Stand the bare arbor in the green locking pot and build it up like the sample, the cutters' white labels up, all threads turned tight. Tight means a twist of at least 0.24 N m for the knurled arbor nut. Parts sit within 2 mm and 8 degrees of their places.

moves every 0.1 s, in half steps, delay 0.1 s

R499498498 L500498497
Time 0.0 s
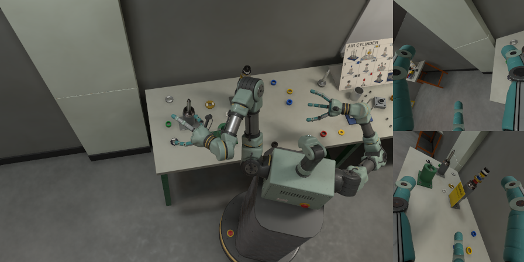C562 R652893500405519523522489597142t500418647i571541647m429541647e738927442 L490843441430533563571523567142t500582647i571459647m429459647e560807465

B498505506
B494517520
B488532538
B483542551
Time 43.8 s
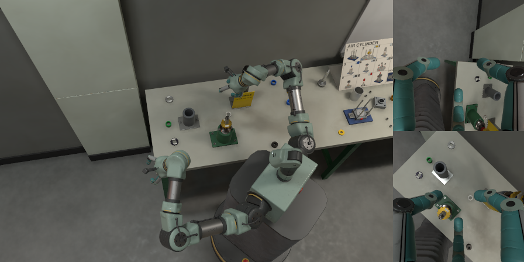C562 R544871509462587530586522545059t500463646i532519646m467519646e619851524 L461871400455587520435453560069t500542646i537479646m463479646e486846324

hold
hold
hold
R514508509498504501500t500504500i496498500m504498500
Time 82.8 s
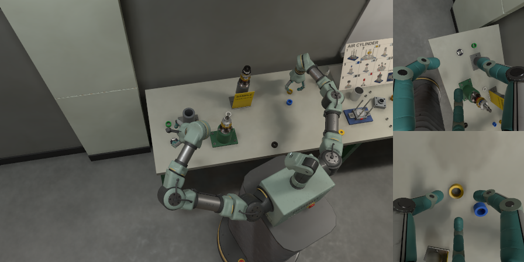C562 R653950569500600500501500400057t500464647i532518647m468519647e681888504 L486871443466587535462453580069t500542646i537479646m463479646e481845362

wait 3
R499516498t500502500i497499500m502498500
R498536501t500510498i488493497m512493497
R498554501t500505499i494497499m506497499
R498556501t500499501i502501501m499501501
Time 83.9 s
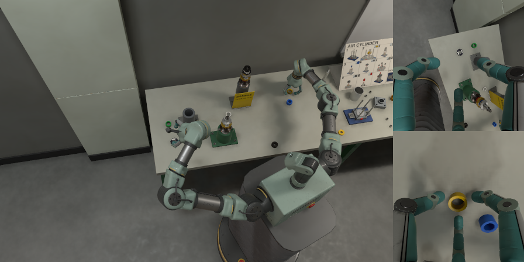C562 R652964570500600500501500400052t500466647i529517647m471517647e677896504 L486871443466587535462453580069t500542646i537479646m463479646e481845362

hold
hold
hold
Rt500505500i496498500m504498500
hold
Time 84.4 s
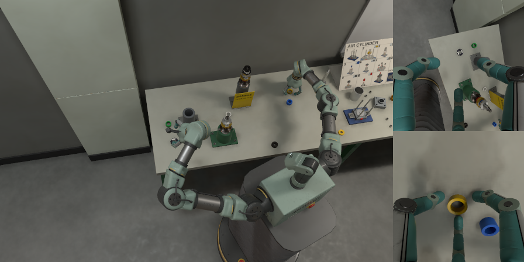C562 R652964570500600500501500400050t500467647i529517646m471516646e677896504 L486871443466587535462453580069t500542646i537479646m463479646e481845362

Rt500505500i496498500m504498500
Rt500505500i496498500m504498500
Rt500505500i496498500m504498500
Rt500505500i496498500m504498500
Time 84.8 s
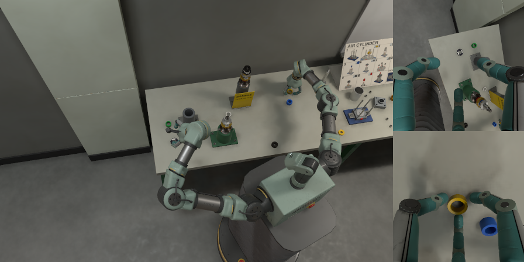C562 R652964570500600500501500400038t500474647i524514646m476514646e677896504 L486871443466587535462453580069t500542646i537479646m463479646e481845362

Rt500505500i496498500m504498500
Rt500505500i496498500m504498500
Rt500505500i496498500m504498500
Rt500501500i499499500m501499500
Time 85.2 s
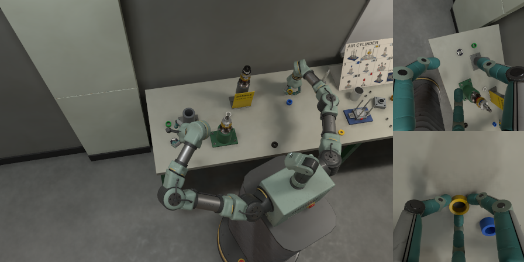C562 R652964570500600500501500400030t500479647i521512647m480512647e677896504 L486871443466587535462453580069t500542646i537479646m463479646e481845362

Rt500506497i492495496m508495496
Rt500512494i485491492m515491492
Rt500515493i481489490m519489490
Ri482490491m518489491
hold
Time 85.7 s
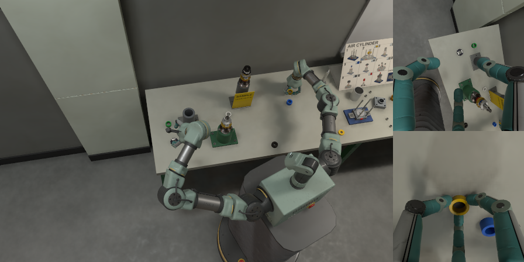C562 R652964570500600500501500400027t500480646i520511646m481512646e677896504 L486871443466587535462453580069t500542646i537479646m463479646e481845362

hold
hold
R499478496
R495456494503500500500
R484438485511498502500
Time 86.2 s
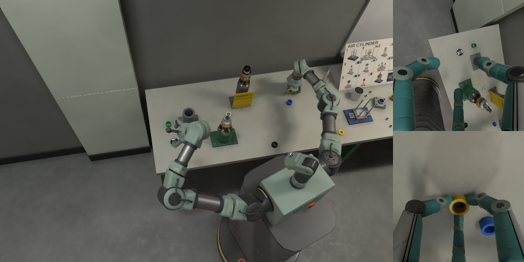C562 R652961570500600500501500400027t500480646i520511646m481511646e679894504 L486871444466587535462453580069t500542646i537479646m463479646e481845362

R472432471521496502500
R462432461528496502500
R454434457535496504500
R446440453542494507500
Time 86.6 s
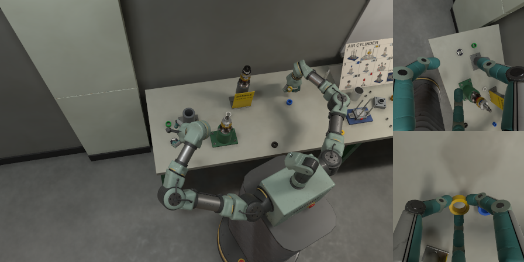C562 R646950565499599517503517402027t500480646i520511646m481511646e692890501 L487870443466587535462453580069t500542646i537479646m463479646e481845362

R439442448546492509500
R428436436547490510500
R414428426544490513500
R402424420529486513500
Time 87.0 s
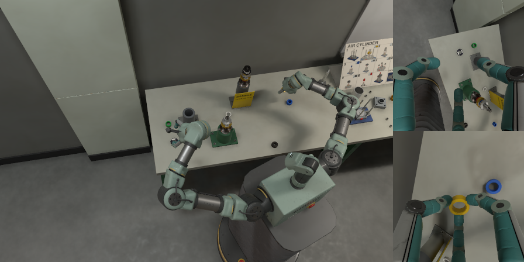C562 R630936553490587548507548413027t500480646i520511646m481511646e701889497 L487870443466587535462453580069t500542646i537479646m463479646e481845363

R398426418511486509500
R397430419500484507500
R395432418496484505500
R395434418495482506500
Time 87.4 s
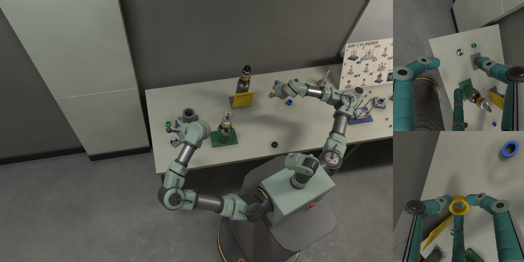C562 R613925540482586548512551415027t500480646i520511646m481511646e692885501 L486871443466587535462453580069t500542646i537479646m463479646e481845363

R397434417495482506500
R397436417495484506500
R396438415495484506500
R393440415495484506500
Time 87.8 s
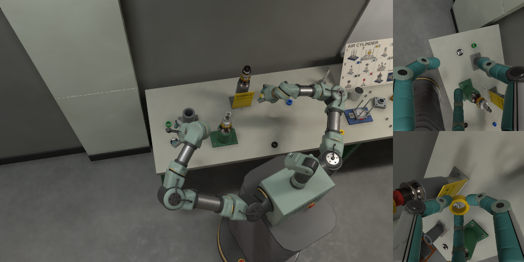C562 R593913525474586543519549415027t500480646i520511646m481511646e677878505 L486871443466587535462453580069t500542646i537479646m463479646e481845363

R393442417494482505500
R393446417484484499500
R394446419476486490500
R393450422463488477500
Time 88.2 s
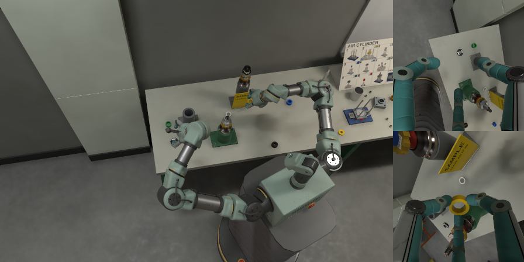C562 R573903509471590533528541413027t500480646i520511646m481511646e655870506 L486871443466587535462453580069t500542646i537479646m463479646e481845363

R396454425457488465500
R400460427456490460500
R405466428463492463500
R424480439476494473500
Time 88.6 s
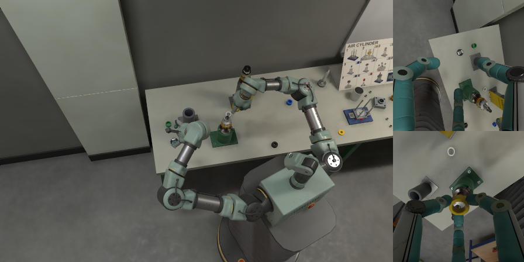C562 R554897495493600506540508409027t500480646i520511646m481511646e626857497 L486871443466587535462453580069t500542646i537479646m463479646e481845363

R445494456488496484500
R472502476495498494500
hold
hold
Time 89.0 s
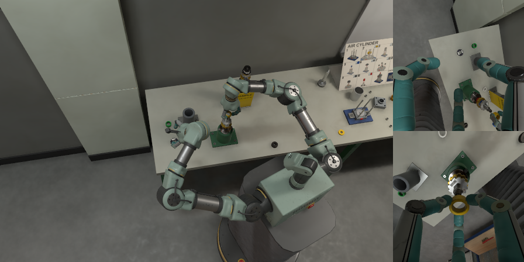C562 R546896489500600500542500409027t500480646i520511646m481511646e615854491 L486871443466587535462453580069t500542646i537479646m463479646e481845363

hold
hold
Ri482491491m516489491
hold
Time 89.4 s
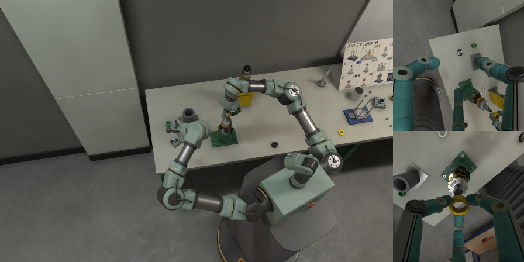C562 R546896489500600500542500409027t500480646i519511646m481511646e615854491 L486871443466587535462453580069t500542646i537479646m463479646e481845363

hold
R506498501
hold
hold
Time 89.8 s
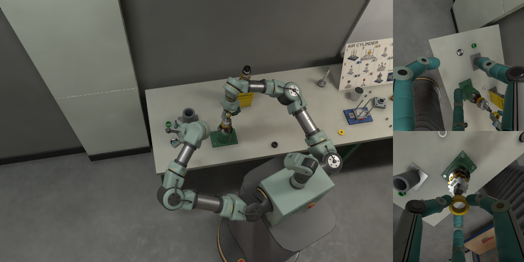C562 R546896489500600500542500409027t500480646i519511646m481511646e615854491 L486871443466587535462453580069t500542646i537479646m463479646e481845363

hold
R503512500
R504524502
R504536502
R504536502e497536510
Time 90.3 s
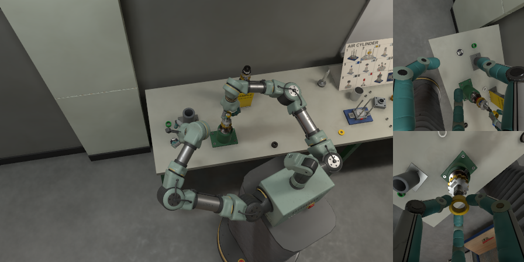C562 R546899489500600500542500409027t500480646i519511646m481511646e615857492 L486871443466587535462453580069t500542646i537479646m463479646e481845363

R503534500
R504528499
R504530499
R504536499
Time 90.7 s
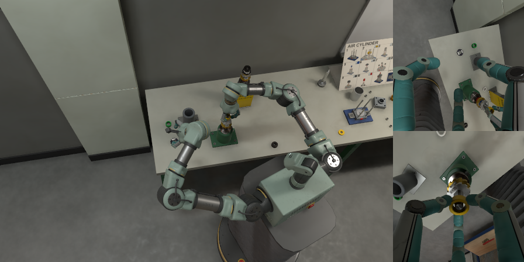C562 R546906490500600500542500409027t500480646i519511646m481511646e615863494 L486871443466587535462453580069t500542646i537479646m463479646e481845363

R503538498
R503532498
R503518498
hold
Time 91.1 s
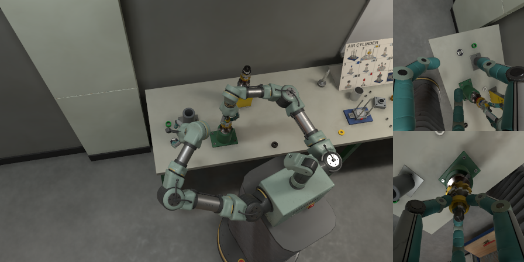C562 R546913490500600500542500409027t500480646i519511646m481511646e616867495 L486871443466587535462453580069t500542646i537479646m463479646e481845363

hold
Rt500511496i487493494m513492494 L501516509499500498500t500498500i497501500m502501500
R503496500t500504498i495497498m505497498 L498538521498498497500t500496500i494503499m506504499
R503478500t500499500i501500500m499500500 L491570539496498495500t500498500i498501500m502501500
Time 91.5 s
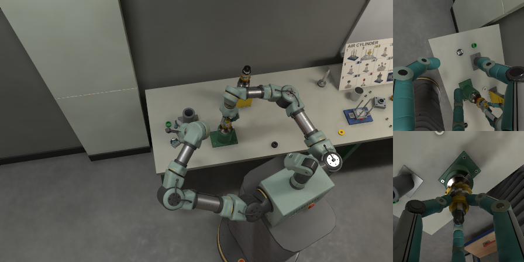C562 R546913490500600500542500409028t500479646i520511646m480511646e616867495 L486874445467588535461454580065t500541646i535480646m465480646e480847364

R503456500t500498500i502501500m498501500 L486594552498496494500t500494499i493504499m508504499
R503424498t500497500i503502500m498501500 L483614562504494495500t500500501i501499501m499499501
R509402499503502500500t500496500i503502500m497502500 L484622566509494496500i502499501
R529386506507504502500t500487500i510506500m490506500 L485626568514494499500t500503501
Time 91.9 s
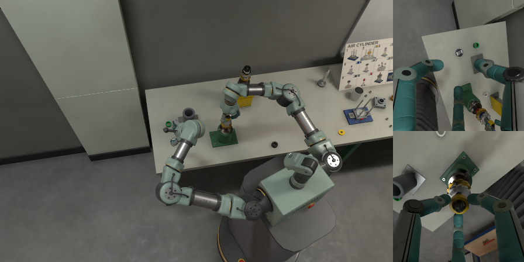C562 R546902490500600500542500409035t500475646i523513646m478513646e616858492 L482894456469589534457455578061t500539647i533481646m467481647e477857371

R557384518509508506500t500487500i510506500m490506500 L486626569514494499500
R592402534509512506500e581446515 L485626571506492495500
R615424545505514504500 L486624572495492486500
R624448551505514504500 L484618569480492475500
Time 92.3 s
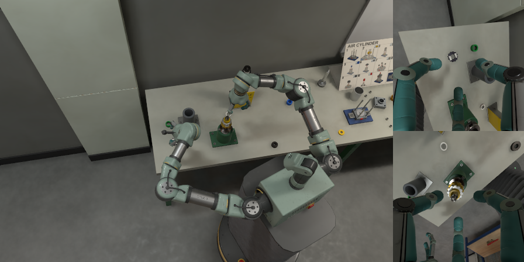C562 R560883495497600506535507407058t500463646i532519646m468518646e629847494 L479918469471589536452454574064t500540647i534480647m466480647e475870381

R620462549505512504500 L483612565465494466500
R615470542513512508500 L485602553460494465500
R613474539525512517500 L487594544461496467500
R612474537537512523500 L490584534466496473500
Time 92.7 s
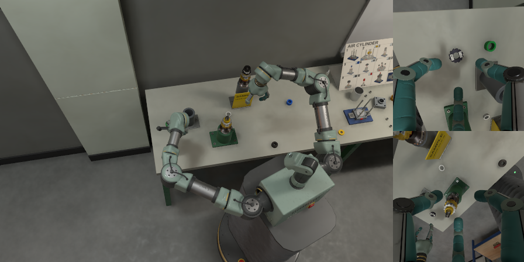C562 R581877505492599515527516405059t500462646i533519646m468519646e652845498 L476939479490599512442484580064t500540647i534480647m466480647e481878401

R614472538542510527500 L495568524476496480500
R608470535540508525500e626526500 L499554513486498488500
R588472530531506519500 L500530503494498495500
R561478520520504510500 L500512500
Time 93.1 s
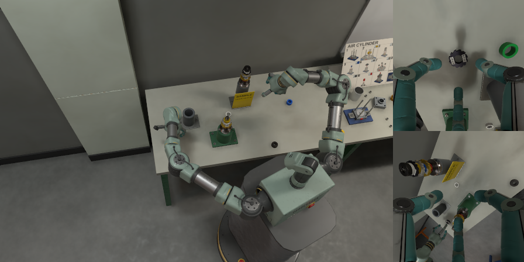C562 R601872512478589539517543411059t500462646i533519646m468519646e677849498 L476950482501600500440500580064t500540647i534480647m466480647e487883412

R530486510508502504500
R510492503
hold
hold
